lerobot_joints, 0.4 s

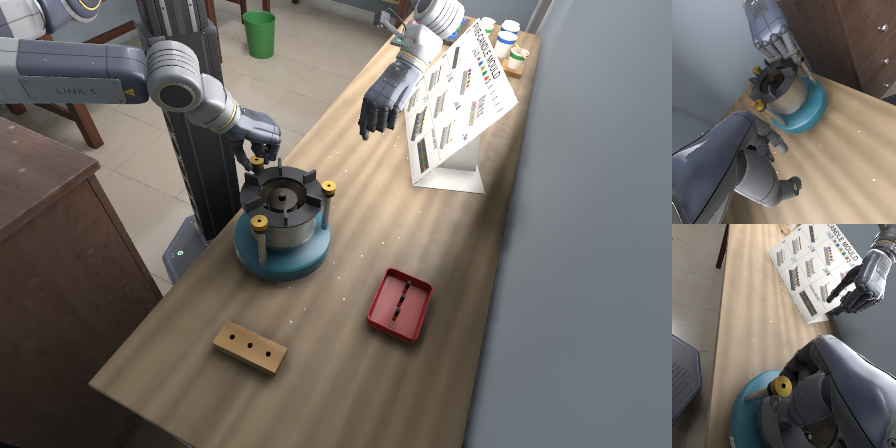R joints 40 90 -98 114 101 -48 -23, 342 -13 169, 0 0 -100, -3 100 0, 10, tips 15 30 124, 15 65 125, 7 43 64, -10 41 57, -21 40 52. L joints 80 90 -92 108 118 -64 -53, 385 234 191, 0 0 -100, -26 97 0, 21, tips 15 -22 125, 15 -72 125, 7 -43 74, -10 -40 66, -21 -39 60. Torso joints 589. Base. Camera 847 -221 649, -48 41 -77, 55 83 10
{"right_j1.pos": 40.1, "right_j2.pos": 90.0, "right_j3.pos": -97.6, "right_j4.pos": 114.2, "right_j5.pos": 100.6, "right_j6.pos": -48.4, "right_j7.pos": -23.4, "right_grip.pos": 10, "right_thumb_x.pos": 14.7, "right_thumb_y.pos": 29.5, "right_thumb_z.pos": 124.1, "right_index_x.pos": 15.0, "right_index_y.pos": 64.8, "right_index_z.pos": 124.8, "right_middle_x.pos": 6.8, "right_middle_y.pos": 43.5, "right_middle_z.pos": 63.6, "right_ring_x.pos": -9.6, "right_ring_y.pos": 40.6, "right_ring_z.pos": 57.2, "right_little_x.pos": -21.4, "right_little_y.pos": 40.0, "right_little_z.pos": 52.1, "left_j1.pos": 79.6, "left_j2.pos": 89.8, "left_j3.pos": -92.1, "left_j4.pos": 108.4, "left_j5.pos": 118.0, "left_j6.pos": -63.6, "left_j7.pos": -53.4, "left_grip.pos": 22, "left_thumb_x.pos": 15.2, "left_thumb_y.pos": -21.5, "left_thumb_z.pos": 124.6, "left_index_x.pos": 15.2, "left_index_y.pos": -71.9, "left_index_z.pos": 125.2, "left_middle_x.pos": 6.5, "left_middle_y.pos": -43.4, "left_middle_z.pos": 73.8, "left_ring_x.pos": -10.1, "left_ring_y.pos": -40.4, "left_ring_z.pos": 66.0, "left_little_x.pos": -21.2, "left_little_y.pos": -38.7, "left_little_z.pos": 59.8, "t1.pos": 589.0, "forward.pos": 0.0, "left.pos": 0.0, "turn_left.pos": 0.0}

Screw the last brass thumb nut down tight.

{"right_j1.pos": 39.4, "right_j2.pos": 92.1, "right_j3.pos": -100.0, "right_j4.pos": 125.9, "right_j5.pos": 65.0, "right_j6.pos": -48.8, "right_j7.pos": 35.5, "right_grip.pos": 0, "right_thumb_x.pos": 17.3, "right_thumb_y.pos": 50.1, "right_thumb_z.pos": 117.2, "right_index_x.pos": 18.3, "right_index_y.pos": 44.8, "right_index_z.pos": 117.9, "right_middle_x.pos": 6.8, "right_middle_y.pos": 44.4, "right_middle_z.pos": 62.6, "right_ring_x.pos": -10.2, "right_ring_y.pos": 43.2, "right_ring_z.pos": 55.7, "right_little_x.pos": -21.5, "right_little_y.pos": 41.5, "right_little_z.pos": 50.5, "left_j1.pos": 79.6, "left_j2.pos": 89.7, "left_j3.pos": -92.3, "left_j4.pos": 108.5, "left_j5.pos": 117.8, "left_j6.pos": -63.5, "left_j7.pos": -53.4, "left_grip.pos": 22, "left_thumb_x.pos": 15.7, "left_thumb_y.pos": -21.4, "left_thumb_z.pos": 124.6, "left_index_x.pos": 15.1, "left_index_y.pos": -71.8, "left_index_z.pos": 125.2, "left_middle_x.pos": 6.5, "left_middle_y.pos": -43.5, "left_middle_z.pos": 74.0, "left_ring_x.pos": -10.1, "left_ring_y.pos": -40.4, "left_ring_z.pos": 65.9, "left_little_x.pos": -20.9, "left_little_y.pos": -38.6, "left_little_z.pos": 59.9, "t1.pos": 590.4, "forward.pos": -0.1, "left.pos": 0.0, "turn_left.pos": 0.0}
